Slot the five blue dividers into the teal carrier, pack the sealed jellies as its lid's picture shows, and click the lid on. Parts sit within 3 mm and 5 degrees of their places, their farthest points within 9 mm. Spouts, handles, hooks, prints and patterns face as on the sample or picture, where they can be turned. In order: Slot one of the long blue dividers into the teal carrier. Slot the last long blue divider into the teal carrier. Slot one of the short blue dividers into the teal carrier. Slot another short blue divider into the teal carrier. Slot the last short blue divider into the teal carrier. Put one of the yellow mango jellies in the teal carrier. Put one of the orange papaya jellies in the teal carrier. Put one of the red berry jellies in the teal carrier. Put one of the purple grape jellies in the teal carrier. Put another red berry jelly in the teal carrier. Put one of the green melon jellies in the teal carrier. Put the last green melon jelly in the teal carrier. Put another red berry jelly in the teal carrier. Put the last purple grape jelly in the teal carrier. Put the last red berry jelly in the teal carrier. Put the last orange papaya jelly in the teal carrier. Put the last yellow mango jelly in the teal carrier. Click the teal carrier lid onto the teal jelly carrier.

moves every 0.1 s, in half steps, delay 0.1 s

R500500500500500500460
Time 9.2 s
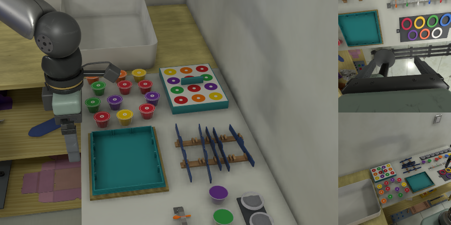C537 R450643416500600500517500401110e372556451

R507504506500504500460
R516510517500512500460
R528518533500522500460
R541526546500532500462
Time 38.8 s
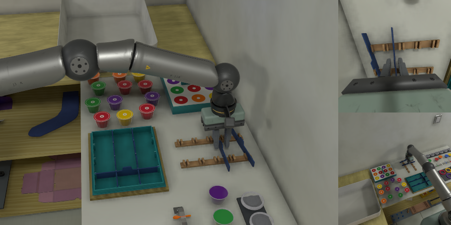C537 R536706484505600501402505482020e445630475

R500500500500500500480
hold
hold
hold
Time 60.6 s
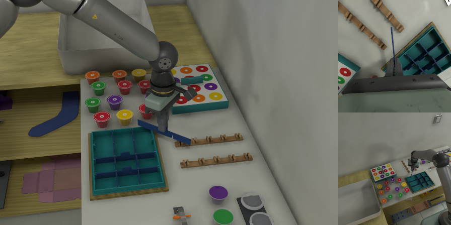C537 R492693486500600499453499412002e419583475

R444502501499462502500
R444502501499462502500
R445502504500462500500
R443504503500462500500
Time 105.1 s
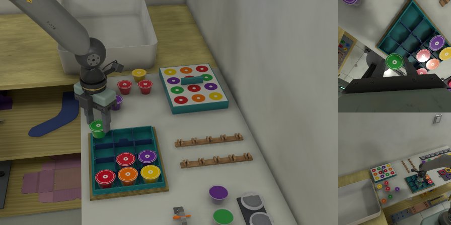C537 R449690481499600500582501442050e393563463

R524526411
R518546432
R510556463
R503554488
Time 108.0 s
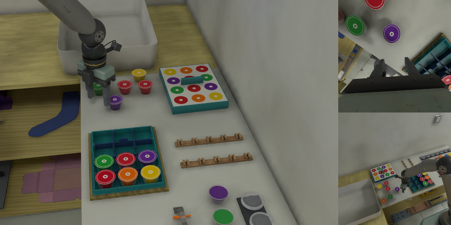C537 R443694528499600500582500442056e398570485

R483502601
R483502601
R482506597
R483516585
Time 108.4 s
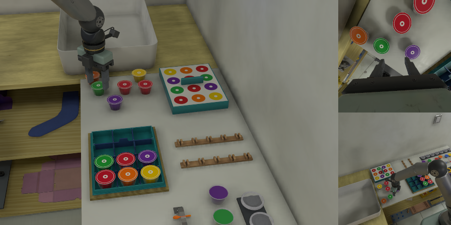C537 R439695550499600500582500442056e399576497

R489522561
R496522530
R500516508
R500508500
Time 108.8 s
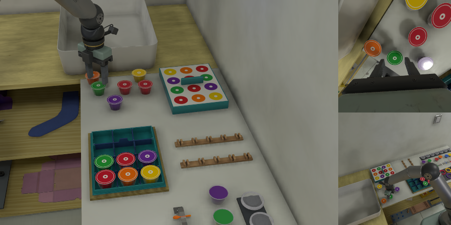C537 R437699558499600500582500442056e400580502

hold
hold
hold
R500512500501500498500
R500524500
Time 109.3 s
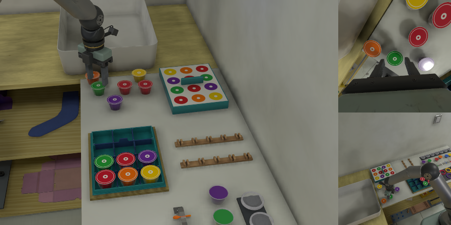C537 R437700558500600500582500442056e401580503

R501526498
R501522498
hold
hold
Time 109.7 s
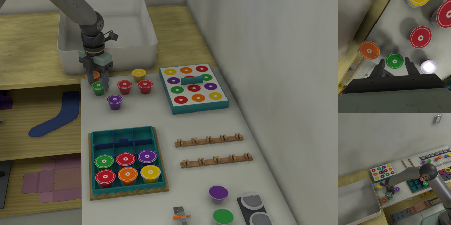C537 R437705558500600500582500442056e402582505

R500500500
hold
R500500500500500500497
R500500500500500500496
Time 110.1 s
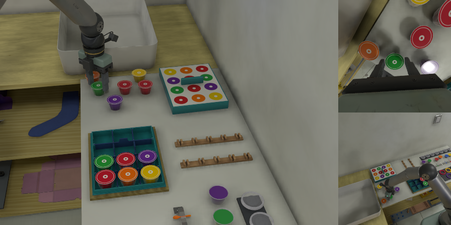C537 R437705558500600500582500442055e402582505

hold
R500500500500500500497
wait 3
R500496500
R500482500
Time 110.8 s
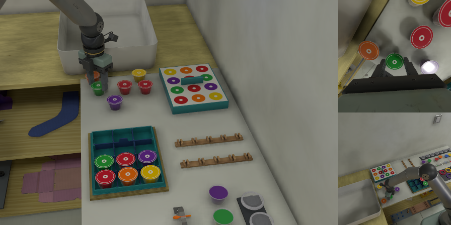C537 R437705558500600500582500442051e402582505

R502462499
R511438484
R520426464
R536444435
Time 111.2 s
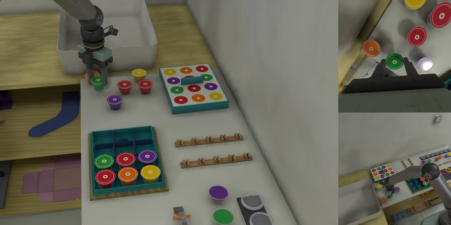C537 R439695556500600500582500442051e399576498

R548474414
R555494403
R555498403
R557500404
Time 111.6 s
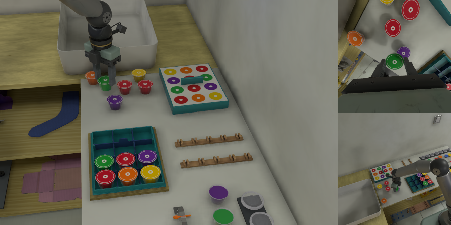C537 R449690537500600500582500442051e401572487

R558500402
R557500404
R555500403
R555500403
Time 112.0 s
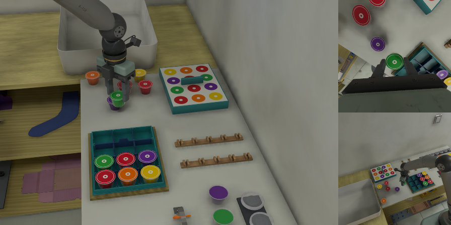C537 R460690518500600500582500442051e404572479

R558498402
R557500404
R554508407
R547526419
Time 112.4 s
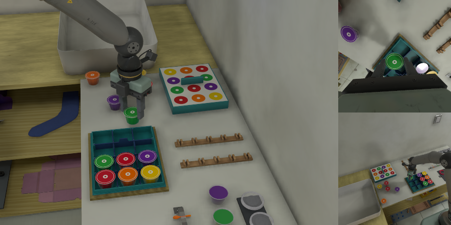C537 R473690497500600500582500442051e409573469

R536544437
R520556466
R507556489
R500540500
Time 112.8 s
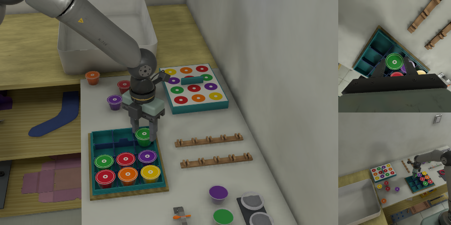C537 R481698483500600500582500442051e416579464

R500522500
R500510500
hold
hold
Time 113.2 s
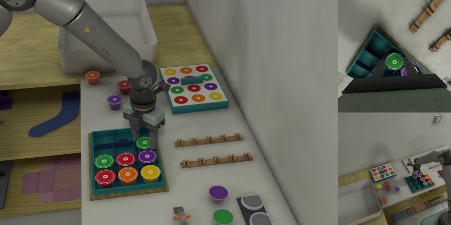C537 R481704483500600500582500442051e419582465

R500500500500500500505
hold
R500498500
R500484500
